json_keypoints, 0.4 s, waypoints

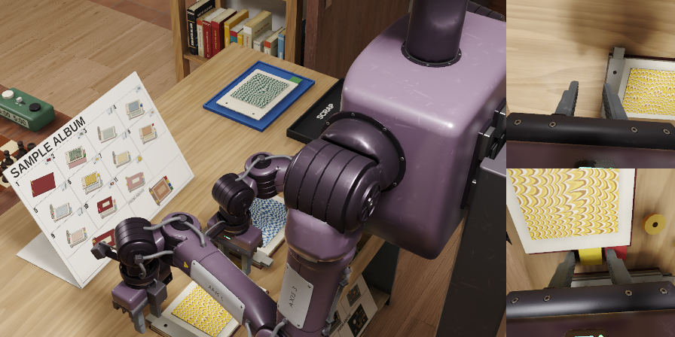R 397 -1 22, 0 0 -100, 100 1 0, 45. L 417 254 96, 0 0 -100, 0 -100 0, 35. Base. Camera -229 843 1204, 43 -62 -65, -83 -56 0
{"right": {"points": [397.4, -0.3, 142.3, 364.6, -0.8, 22.4, 429.7, -0.4, 22.2]}, "left": {"points": [417.2, 254.1, 216.5, 416.9, 226.8, 96.5, 416.8, 281.4, 96.5]}, "base": [0.0, 0.0, 0.000]}

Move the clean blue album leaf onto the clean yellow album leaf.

{"right": {"points": [397.7, -0.2, 151.6, 365.2, -0.8, 31.6, 430.2, -0.5, 31.6]}, "left": {"points": [417.1, 254.0, 216.6, 416.8, 226.9, 96.6, 416.7, 281.5, 96.7]}, "base": [0.0, -0.1, 0.000]}
